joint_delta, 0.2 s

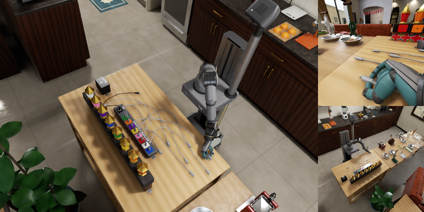R joints -40 50 17 116 25 -40 37, 344 418 -1, -3 68 -73, 100 -4 -7, 4, tips 15 26 90, 15 48 91, 6 37 56. Torso joints 571. Base. Camera 1067 743 1444, -38 -46 -80, -81 58 5

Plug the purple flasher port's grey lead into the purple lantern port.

R502480501510506510497496t500503499i500497499m500500499 B500500500
